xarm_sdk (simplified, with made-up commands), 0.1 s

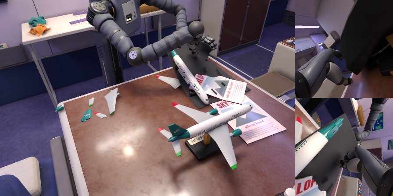R 567 -45 878, 29 35 -89, -78 62 -1, 0, tips 16 48 124, 26 46 124, 6 48 126, -10 43 56, -22 42 51. L 590 125 816, 70 -13 -70, -69 13 -71, 74, tips 15 -2 124, 24 -91 125, 6 -91 125, -10 -40 66, -21 -39 59. Base. Camera 922 -1096 1444, -43 65 -62, 86 51 -7
right.set_servo_cartesian([567.4, -44.7, 878.0, -179.4, 26.8, -128.4])
right.set_gripper_position(0)
right.move_thumb(15.5, 47.7, 124.2)
right.move_index(25.7, 46.0, 124.3)
right.move_middle(5.9, 47.6, 125.8)
right.move_ring(-10.1, 42.7, 55.7)
right.move_little(-21.9, 41.8, 51.0)
left.set_servo_cartesian([589.9, 124.9, 816.0, -134.8, -0.2, -100.8])
left.set_gripper_position(655)
left.move_thumb(15.0, -2.0, 124.3)
left.move_index(23.6, -90.6, 125.4)
left.move_middle(6.5, -91.2, 125.4)
left.move_ring(-10.1, -40.2, 65.6)
left.move_little(-21.0, -39.1, 59.2)
base.move(0.0, 0.0, 0.0)

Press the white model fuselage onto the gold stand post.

right.set_servo_cartesian([567.4, -45.1, 877.9, -179.5, 26.8, -128.4])
right.move_thumb(18.2, 75.6, 110.5)
right.move_index(19.6, 35.0, 119.0)
right.move_middle(4.3, 33.9, 117.6)
right.move_ring(-10.6, 42.3, 55.9)
right.move_little(-21.3, 41.0, 51.4)
left.set_servo_cartesian([590.1, 124.5, 815.5, -134.9, -0.1, -100.9])
left.set_gripper_position(654)
left.move_thumb(15.1, -2.1, 124.3)
left.move_index(24.6, -90.2, 125.2)
left.move_middle(6.4, -91.4, 125.4)
left.move_ring(-10.2, -40.3, 65.6)
left.move_little(-20.7, -39.1, 59.1)
